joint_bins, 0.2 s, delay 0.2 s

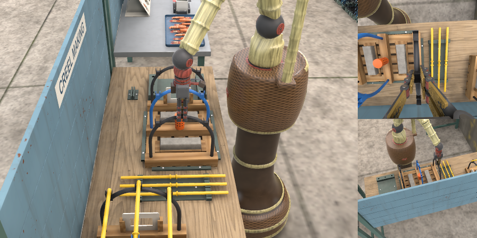R joints -39 15 37 91 0 37 40, 455 347 287, 0 0 -100, 1 100 0, 15. Torso joints 378. Base. Camera 532 1703 1324, -4 -79 -61, -100 4 1

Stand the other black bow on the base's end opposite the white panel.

128 128 128 128 128 128 128 57 128 128 128 128
